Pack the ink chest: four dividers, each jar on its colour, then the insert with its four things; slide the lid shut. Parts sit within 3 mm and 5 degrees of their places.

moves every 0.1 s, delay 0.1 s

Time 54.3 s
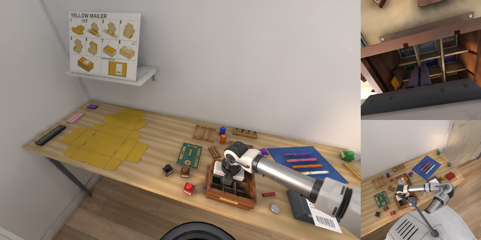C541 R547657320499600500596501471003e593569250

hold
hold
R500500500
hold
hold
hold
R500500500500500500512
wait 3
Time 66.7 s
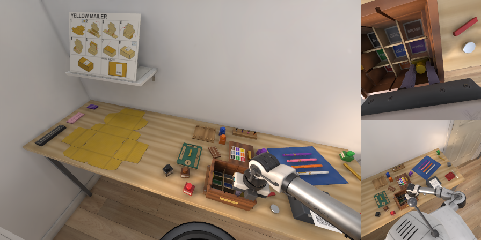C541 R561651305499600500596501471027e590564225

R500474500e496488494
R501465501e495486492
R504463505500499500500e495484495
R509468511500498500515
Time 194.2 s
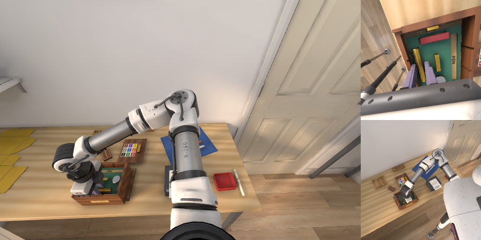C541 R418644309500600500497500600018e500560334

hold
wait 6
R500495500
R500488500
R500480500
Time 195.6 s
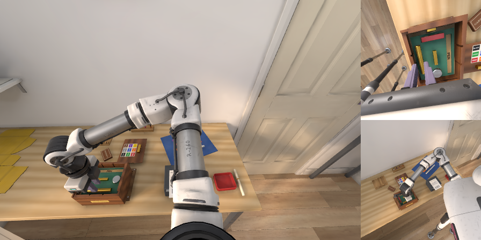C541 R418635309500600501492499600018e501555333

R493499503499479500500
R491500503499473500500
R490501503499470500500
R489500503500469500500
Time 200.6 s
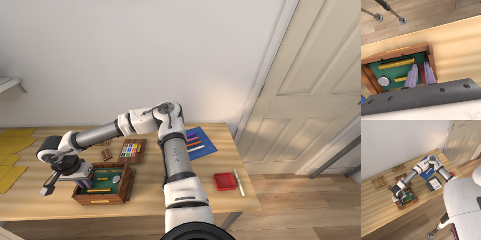C541 R404644314501600496400500496018e489570335

R500500500500499500491
hold
R500500500500500500500
hold
hold
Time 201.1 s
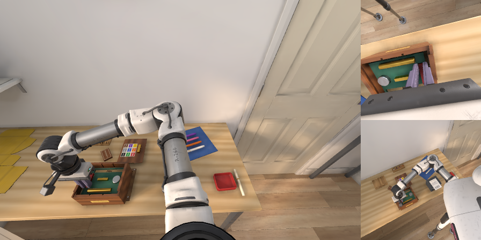C541 R404644314501600496400500496011e489570335

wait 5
R500500499
R500500498
R500500497
hold
hold
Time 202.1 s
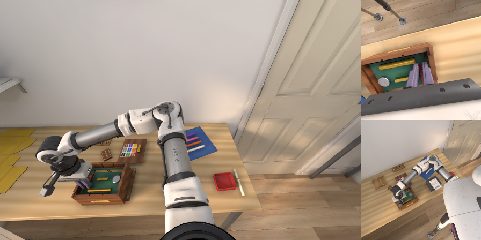C541 R404644313501600496400500496011e489570335

R500500500500499500505
R500500500500499500503
hold
hold
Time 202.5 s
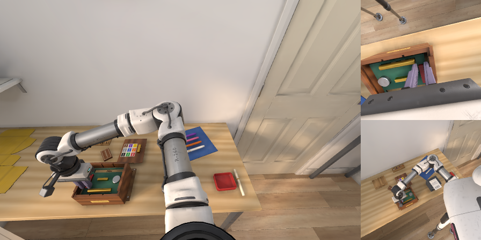C541 R404644313501600496400500495016e489570335

hold
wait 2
R500494500
R501487500
R503479501500502500500
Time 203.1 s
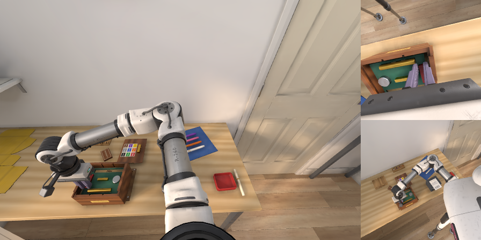C541 R404642313500600496400500495014e490569334

R508475502500504500507
R521477506500511500500
R535483509500519499500
R547490513500526499500
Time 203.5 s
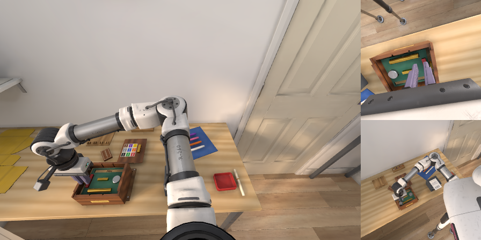C541 R410633315500600496400500506021e499563335

R553496514500529499500
R557499515500531499500
R557500515501531498500
R557500515501531498500
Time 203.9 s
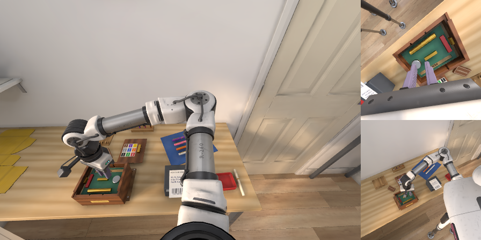C541 R428631319500600496409501541021e516560333

R556500515500531499500
R556500514500532499500
R557500513500531499500
R557500512500531499500
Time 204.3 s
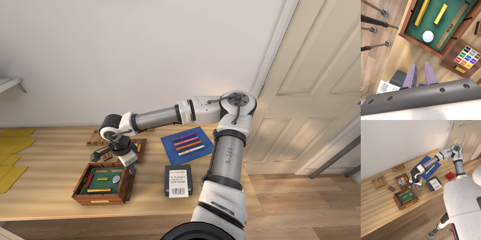C541 R451631325500600497436502576021e539557326

R557500512501531499500
R557500510501531499500
R557500509500531499500
R557500508500531499500
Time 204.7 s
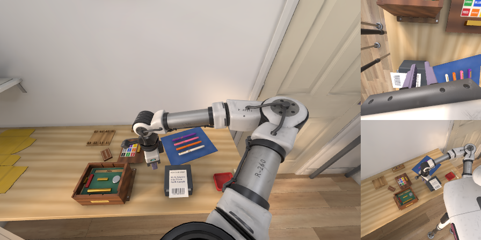C541 R478631330500600498480502598021e565553307

R557500507500531499500
R557500505501531499500
R557500503501531499500
R557500501500531499500
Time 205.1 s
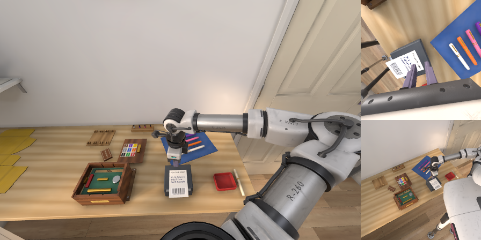C541 R498631332500600498519502598021e576551293

R558500501500531499500e524507454
R558500499500532499500e524516453
R558500497500532499500e519513454
R558500495501531499500e513502453
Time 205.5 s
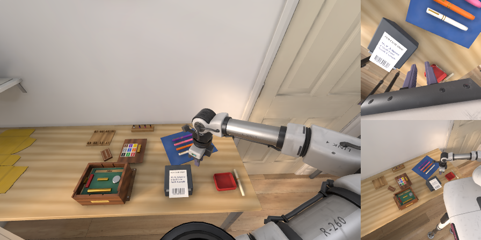C541 R525631332500600499565501576021e588554268

R557500493501531499500
R558500492501531500500
R557501491500530500500
R554506491500528499500
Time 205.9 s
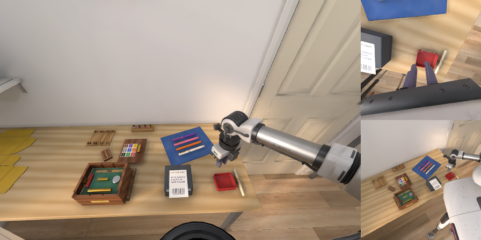C541 R549631329499600500591501541021e590554250

R547511492500525499500
R535517495500519500500
R523521497500513500500
R514524498500507499500
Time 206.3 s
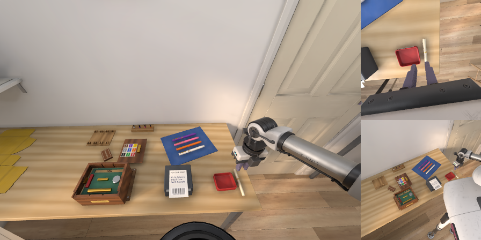C541 R565635326499600500599501512021e591555244

R509525498500504499500
R505522499500502500500
R502517500
R500509500
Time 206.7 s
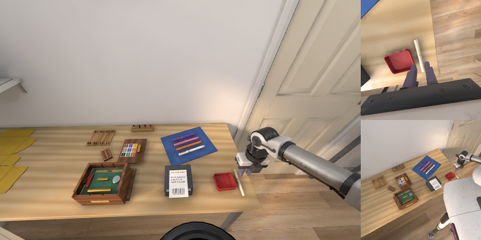C541 R569645325500600499600500505021e592560243

hold
hold
hold
R499505500
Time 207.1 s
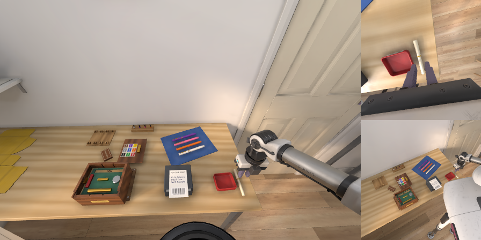C541 R569647325500600500600500504021e592561244

R498512500501501500500
R497520499
R497524498
R498524499
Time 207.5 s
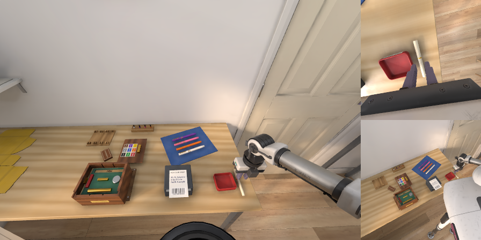C541 R568654325500600500600500504021e593565245

R499522499
R500517500500500499500
R500511500
R500505500
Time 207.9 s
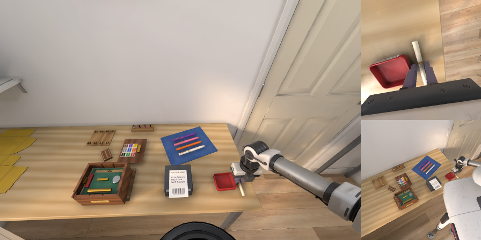C541 R568662325500600500600500504021e594569246

hold
hold
R500500500500500500488
hold
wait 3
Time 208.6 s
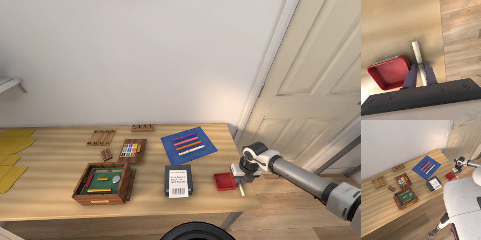C541 R568662325500600500600500504013e594569246

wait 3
R500494500
R500486500
R500472500
R499460500
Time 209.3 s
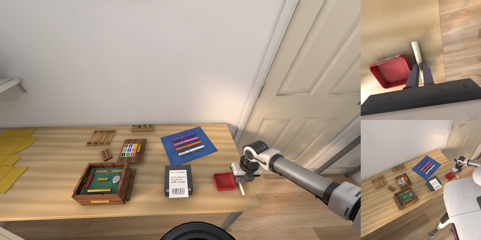C541 R568658325500600500600500504012e593566245

R496449501500499500500
R490446502500497500500
R476453504500493500500
R463465506500488500500
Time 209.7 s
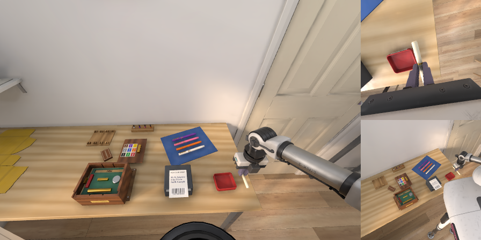C541 R566640325501600501600499505012e591557243

R449480508499484500500
R441491510499482501500
R436497510500481501500e496502543
R436500509500481500500
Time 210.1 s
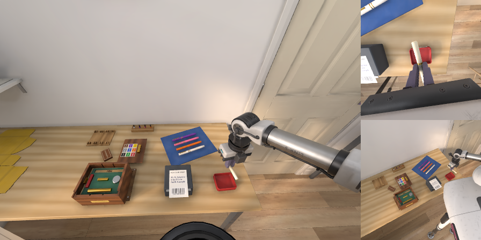C541 R547630328501600500597499526012e589551253

R435500507500481500500
R436500506500480501500
R436500505500480501500
R436500504500481501500
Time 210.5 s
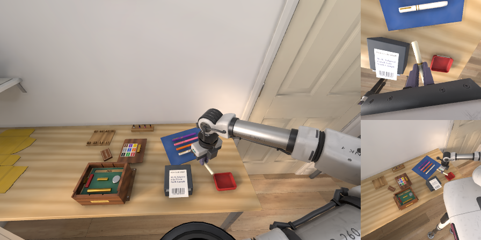C541 R521630332501600500586499551012e585551273

R435500502500481500500
R435500501500481500500
R435500501500480500500
R436500500500480501500
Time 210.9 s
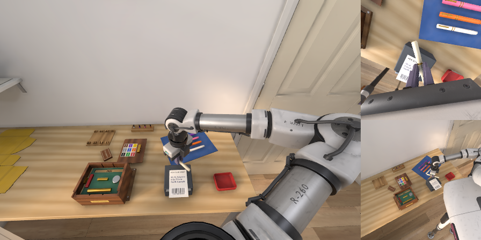C541 R494630333501600500569499573012e573551296

R436500499500481501500
R436500498500481501500
R435500498500481501500
R435500497500481501500
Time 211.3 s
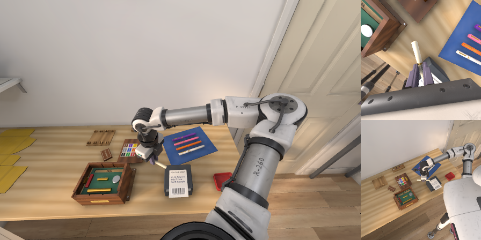C541 R468630333500600500546500589012e554552316

R436500497500481500500
R437500496501480500500
R439501497501481501500
R443502497500483501500
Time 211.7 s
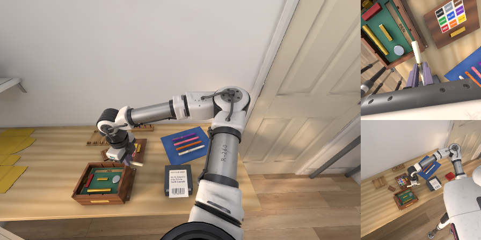C541 R439630332500600500516500599012e523556331

R454505498500487500500
R466507498500490500500
R479509499500493501500
R488510499500496501500
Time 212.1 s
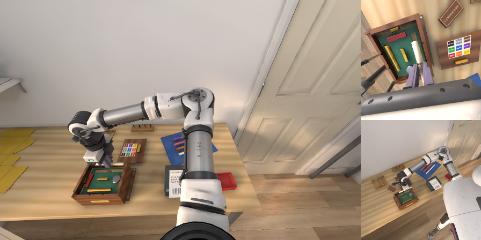C541 R421632331500600500499500600012e508559334

R495507500
R499503500
hold
hold
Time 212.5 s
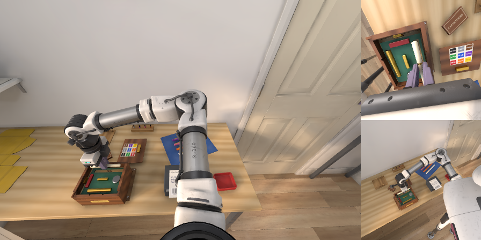C541 R419635331500600500496500600012e507560334

R500504500
R500509499
R501515499
R501518500
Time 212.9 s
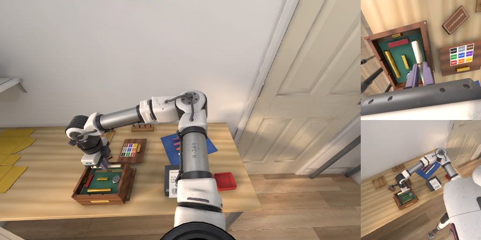C541 R419636331500600500497500600012e507561334

R500516500
R500512500
R500508500
R500506500
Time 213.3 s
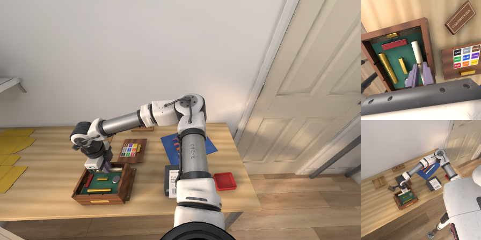C541 R419643331500600500497500600012e506565335

hold
hold
hold
R500501500500500500504
hold
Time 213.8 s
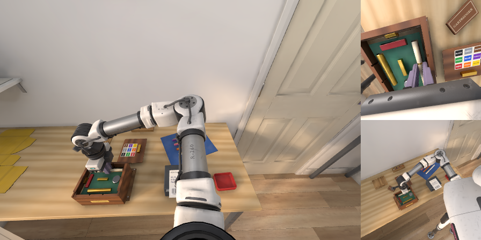C541 R419644331500600500497500600012e506565335

hold
R500500500
hold
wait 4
R500493500
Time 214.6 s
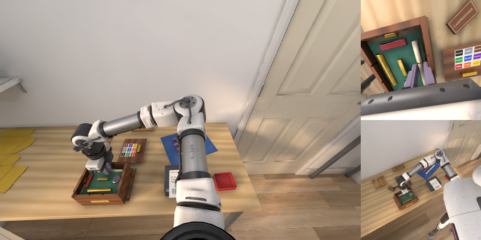C541 R419644331500600500497500600016e506565335

R500485500
R501476502500498500500
R502472504500495500519
R506475510500489500500
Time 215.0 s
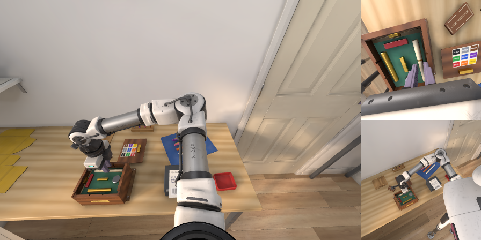C541 R420637331500600500495500600016e508561334

R509482515500482500500
R513491523500475500500
R515496527500470500500
R516499529500468499500
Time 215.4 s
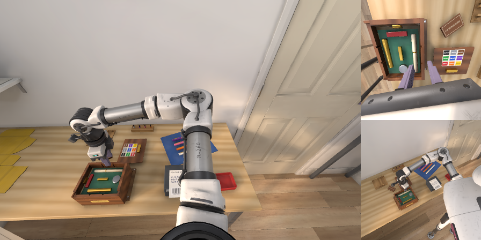C541 R423631337499600500472500596035e512560334

R516500529500467499500
R516500529500467500500
R517500529500467500500
R516500529501467500500
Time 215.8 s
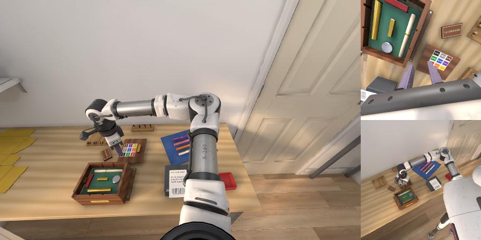C541 R430631350499600500428500570035e519563333

R516500528501467500500
R516501528500467499500
R516502528500468499500
R514508525500471499500
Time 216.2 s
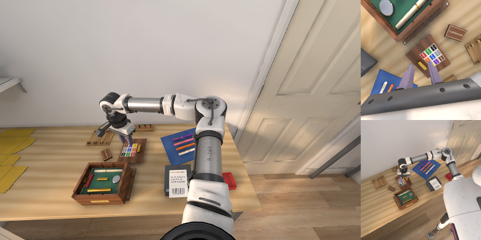C541 R436631360499600500407500536035e522565333

R511515520500476500500
R508522514500483500500
R505525509500489500500
R503523505
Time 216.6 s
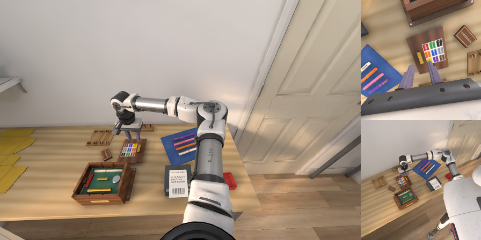C541 R441638369500600499400500500035e523571334

R501518502501498500500
R500510500
hold
hold
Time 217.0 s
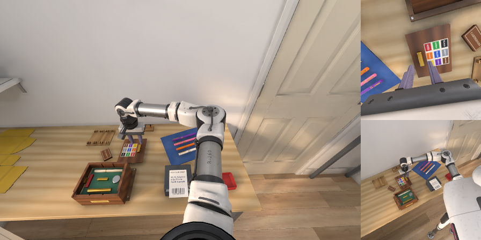C541 R442644370500600500400500497035e523574334

hold
R500505501
R500511501499500500500
R500520501
R500525501
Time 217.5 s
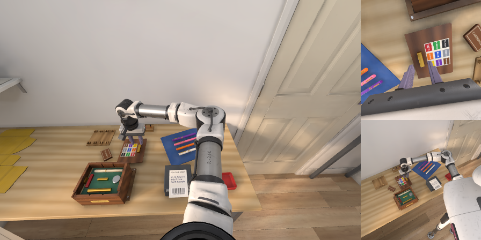C541 R442647370500600500400500497035e523576334

R500525500
R500521500
R500516500
R501511500
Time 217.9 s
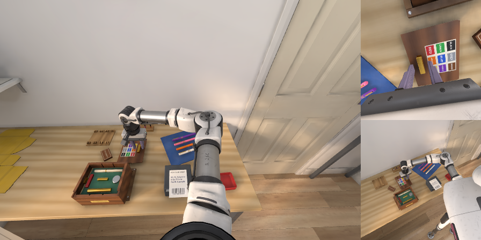C541 R442656370500600499400500497035e522581334

hold
R500502500
hold
hold
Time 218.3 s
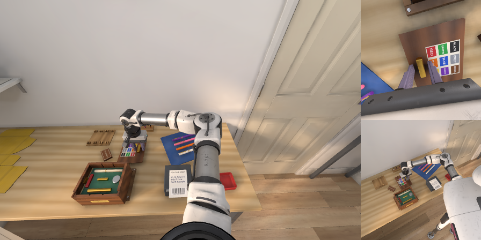C541 R442658370500600499400500497035e522581334

R500499500500500500465
hold
hold
hold
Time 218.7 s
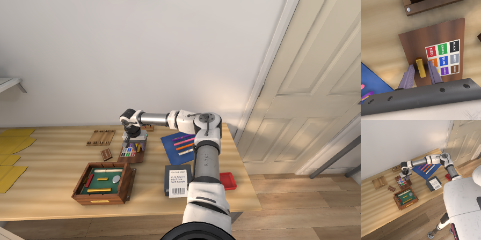C541 R442658370500600499400500497034e522581334

hold
hold
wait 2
R500494500
R499486500
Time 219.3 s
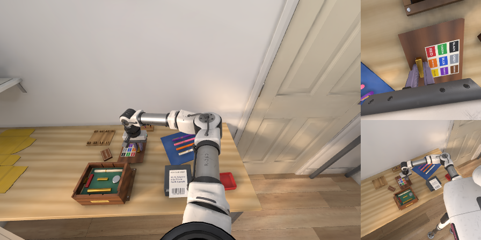C541 R442658370500600499400500497013e522581334

R499471500
R500458499
R499449493500503500500
R497449484500507500500
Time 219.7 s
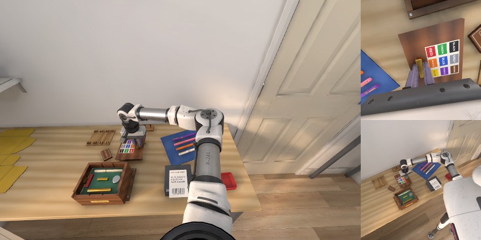C541 R442645370500600500400500497013e523573334

R493458470500514500500
R490470457500520500500
R487484446499525500500
R486494439499528501500e498492499
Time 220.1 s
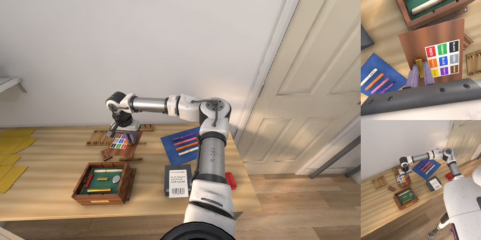C541 R439630359500600500401500515013e525565333

R485499436499530501500
R485501435500531500500
R485501435500531500500
R485500435500530501500
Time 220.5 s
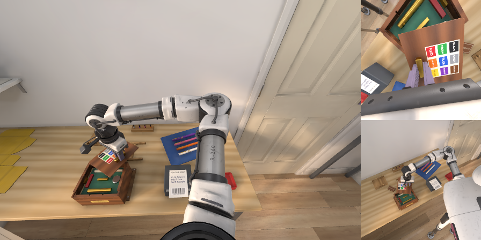C541 R433629330500600500418500558013e520560332

R485500435499530501500
R484500436499530501500
R485500436499531500500
R485500436500530500500
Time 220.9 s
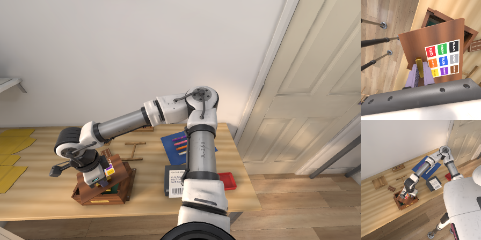C541 R426629304499600500449500586013e508555333

R487501440500528500500
R488504446500525501500
R490508458499521501500
R492511470499515501500
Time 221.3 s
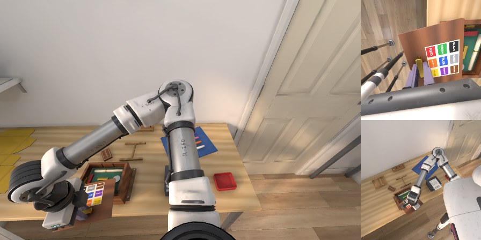C541 R422630283500600501481499598013e494551331

R496512482500509500500
R498512490500505500500
R499508496
hold
